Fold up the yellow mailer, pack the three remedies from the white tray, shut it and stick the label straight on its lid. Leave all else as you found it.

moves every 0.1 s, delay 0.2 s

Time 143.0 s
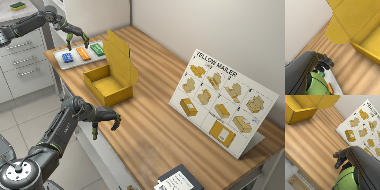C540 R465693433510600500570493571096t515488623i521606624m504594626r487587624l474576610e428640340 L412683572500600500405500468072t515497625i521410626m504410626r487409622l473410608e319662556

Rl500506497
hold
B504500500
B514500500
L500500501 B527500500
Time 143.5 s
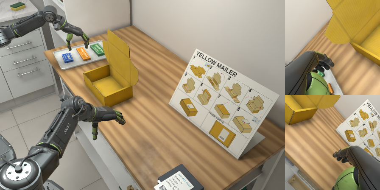C540 R465693433510600500570493571096t515487623i521606624m504606626r487607622l472603603e429640340 L412683572500600500405500468072t515497625i521410626m504410626r487409622l473410608e319662557

B537500500
B541500500
B538500500
B530500500
B516500500
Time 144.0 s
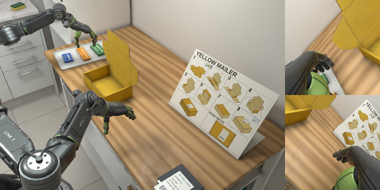C540 R479694442509600500570494571096t515487623i521606624m504606626r487607622l472603603e444640350 L427684582500600500405500468072t515497625i521410626m504410626r487409622l473410608e334662567

hold
hold
hold
hold
hold
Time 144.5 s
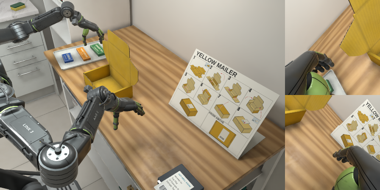C540 R482692444510599500570493571096t515487623i521606624m504606626r487607622l472603603e447640352 L429682584500600500405500468072t515497625i521410626m504410626r487409622l473410608e337662569

hold
hold
hold
hold
L496500499
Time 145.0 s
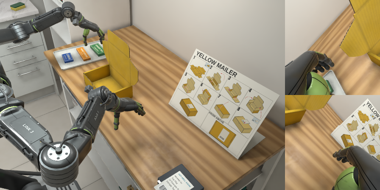C540 R484693445510600500570494571096t515487623i521606624m504606626r487607622l472603603e447640352 L431683585500600500405500468072t515497625i521410626m504410626r487409622l473410608e337662569

L483508495500497500500
L468517493500494500500t500501500i500499500m500499500r500499500l500499500
L466521503500492500500
L475520517500492500500t500502500i500498500m500498500r500498500l500497499
L493517531500494500500l500497499
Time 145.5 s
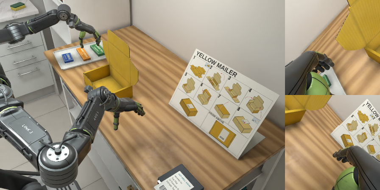C540 R484693445510600500570493571096t515487623i521606624m504606626r487607622l472603603e447640352 L422688583500600500407500462073t515497625i521409626m504409626r487409622l472408608e326664569

L508513540500495500500t500502500i500497500m500497500r500497500l500497499
L515510543500496500500t500502500l500498499
L515509544500496500500t500503500i500497500m500497500r500497500l500498499
L515508543501496500500t500502500
L514508543501496500500t500502500i500498500m500498500r500498500l499496499
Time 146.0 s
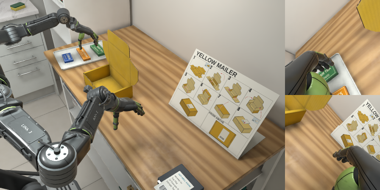C540 R484693445510600500570493571096t515487623i521606624m504606626r487607622l472603603e447640352 L422697603500600499412500453079t515500625i521406626m504406626r487406622l473406607e332665568

L514508543501496500500
L514508540501496500500
L509504525
L503500509
hold
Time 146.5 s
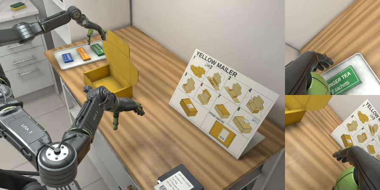C540 R484693445510600500570493571096t515487623i521606624m504606626r487607622l472603603e447640352 L430702625500600498416499446084t515503625i521404626m504404626r487403622l472403606e351660567

hold
hold
L500499499
L499503500501498500500t500498501r500501500l500501501
L494512501501496500500t501491501i499503501m500502500
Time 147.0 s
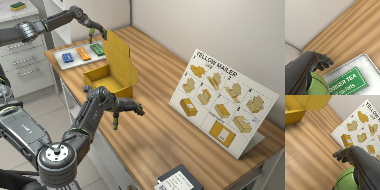C540 R483693445510600500570493571096t515487623i521606624m504606626r487607622l472603603e447640352 L430702626500600500416500446084t515503625i522404626m504404626r487403622l472403606e351660566

L490520502500494500500t500498500i499500500m500500499r500502500l500502501
L491522503500494499500t501488501i499506501m500503500
L494520502500496499500t501477499i500512501m500507500
L497517500500498500500t500501499i500498499m500501500
L498513498t499511499i501496499
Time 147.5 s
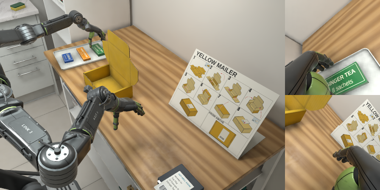C540 R483693445510600500570493571096t515487623i521606624m504606626r487607622l472603603e447640352 L427710627500600500420500439072t515494626i520407627m504406625r487405622l472405607e348664566

L497508497t499517499i500493498
L496505497
L495504497
L496504498
L498506498
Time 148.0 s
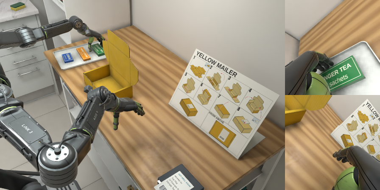C540 R484693445510600500570493571096t515487623i521606624m504606626r487607622l472603603e447640352 L426716627500600500421500439079t515500625i521406625m504406625r487405622l472405607e347667565

L499506498
L499503499
hold
hold
Lt500496500i500506500m500505500r500504500l500504502
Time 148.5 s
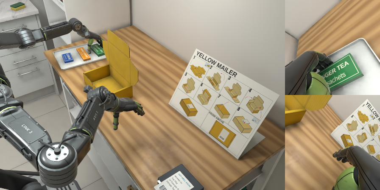C540 R484693445510600500570493571096t515487623i521606624m504606626r487607622l472603603e447640352 L426719626500600501421501439079t515500624i521406625m504406625r487405622l472405607e347668564

hold
Lt500496500i500506500m500505500r500504500l500504502
Lt500496500i500506500m500506500r500505500l500506501
Lt500496500i500506501l500506501
Lt500496500i500506501r500505500l500503500
Lt500496500i500505500m500505501r500505500l500499499
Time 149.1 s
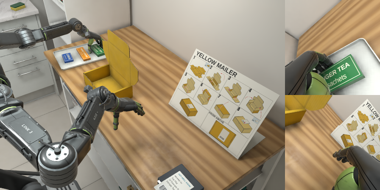C540 R484693445510600500570493571096t515487623i521606624m504606626r487607622l472603603e447640352 L426719626500600501421501439067t515494624i521415625m504410625r487412622l473415610e347668564

Lt500496500i500503500m500505501r500505500l499497498
Lt500496500m500505500r500505500l499497498
Lt500496500i500505500m500505500r500505500l499497498
Lt500501500r500501500l499497498
Lm500505500l499492498
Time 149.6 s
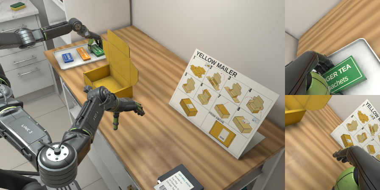C540 R484693445510600500570493571096t515487623i521606624m504606626r487607622l472603603e447640352 L426719626500600501421501439058t515490624i521418626m504417625r487418622l473417611e347668564

Li500505500m500505500r500499500
Lm500505500
Li500505500m499500500
Li500505500m500499500
Li500505500
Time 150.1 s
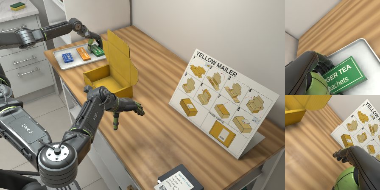C540 R484693445510600500570493571096t515487623i521606624m504606626r487607622l472603603e447640352 L426719626501600501421501439057t515492624i521421626m504419625r487418622l472410609e347668564

hold
Lt500496500i500502500m500502500r500501500
Lt501487499i500507499m500504499r500502500
Lt501479498i500511498m500506499r500503499l500501500
Lt501478498i500513498m500506499r500503499
Lt501478497i500515497m500509498r501503500
Ll500502501
Li500515498
Lt500479497r500503500
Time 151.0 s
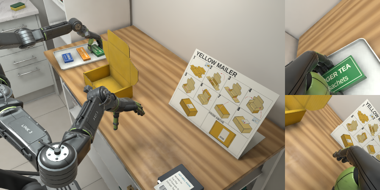C540 R484693445510600500570493571096t515487623i521606624m504606626r487607622l472603603e447640352 L426719626500600500421500439052t516488625i521421625m504421625r488420622l472411609e347668564

Ll500499500
hold
hold
L499483499
L498465497
L493456489e480488510
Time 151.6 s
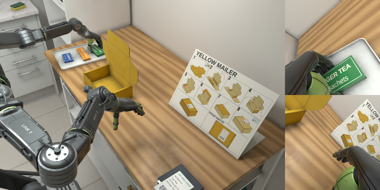C540 R484693445510600500570493571096t515487623i521606624m504606626r487607622l472603603e447640352 L425717626500600500421500439052t516488625i521422625m504421625r488420622l473412610e346667565

L485461478
L478471467499501500500
L474480460
L473483457499501500500
L474483456499502500500
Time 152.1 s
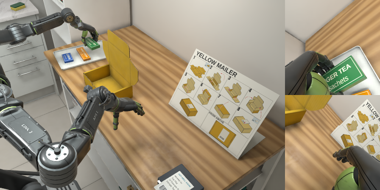C540 R483693445510600500570493571096t515487623i521606624m504606626r487607622l472603603e447640352 L417699613500600501421500439052t515489625i521422626m504421625r488421622l473412610e329664569

L480485454
L489486452499501500500
L503488451499501500500
L516491452499502500500
L525493452
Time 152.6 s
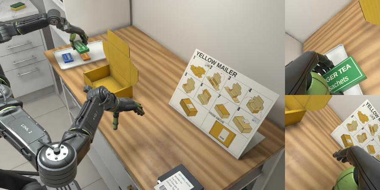C540 R483693445510600500570493571096t515487623i521606624m504606626r487607622l472603603e447640352 L410692589500600501419501441052t515489625i521422626m504421625r488421622l473412610e316663569

L527494453
L527494454500501500500
L527494454500502500500e539508494
L528496456e541507492
L530498457e543507488
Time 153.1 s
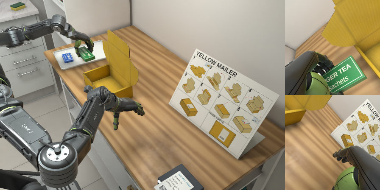C540 R484693445510600500570493571096t515487623i521606624m504606626r487607622l472603603e447640352 L424690564500600500418500443052t515489625i521422625m504421625r488421622l473412610e334669566

L532501458t499478497r500503499
L533501459
L532502460
L532502460
L532502460
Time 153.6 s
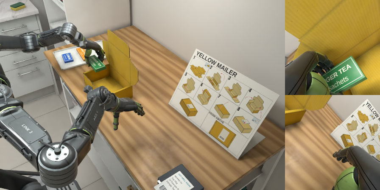C540 R484693445510600500570493571096t515487623i521606624m504606626r487607622l472603603e447640352 L442690541499600500418500443052t515489625i521422626m504421625r487421621l473412610e358672558

L529501462
L517500477
L505499492
hold
hold
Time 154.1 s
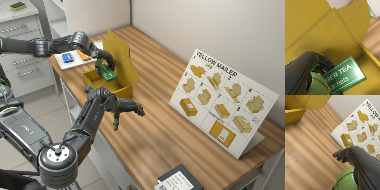C540 R484693445510600500570493571096t515487623i521606624m504606626r487607622l472603603e447640352 L454691526499600500418500443052t515489625i521422626m504421625r487421621l473412610e372673548

hold
hold
hold
L498499501
hold
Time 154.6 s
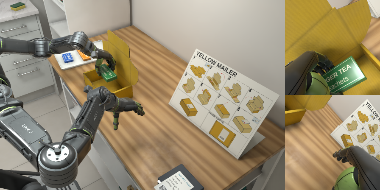C540 R484693445510600500570493571096t515487623i521606624m504606626r487607622l472603603e447640352 L454691527500600500418500443052t515489625i521422626m504421625r487421621l473412610e372673548

L498499501
hold
hold
L499516500e495505501
L499532499
L498540499
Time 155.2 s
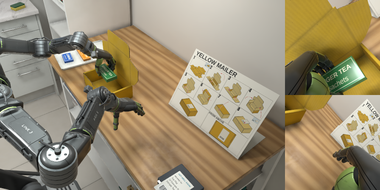C540 R484693445510600500570493571096t515487623i521606624m504606626r487607622l472603603e447640352 L454692527500600500418500443052t515489625i521422626m504421625r487421621l473412610e371673548

L498538499500501499500
L498534500
L498529500
L499523500
L499517500t500483498i500510499m501505500r500502500
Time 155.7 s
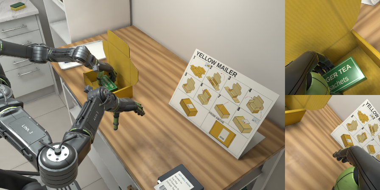C540 R484693445510600500570493571096t515487623i521606624m504606626r487607622l472603603e447640352 L454712526500600500417500444052t515489625i521422626m504421625r487421621l473412610e365682546

L499508500t500494500i500503500m500502500r500501500
Lt500501500i500499500m500499500r500499500
Lt500503500i500497500m500497500r500497500l500497499
Lt500504500i500495500m500495500r500495500l500495498
Lt500510500i500486500m500488500r500489500l500492497
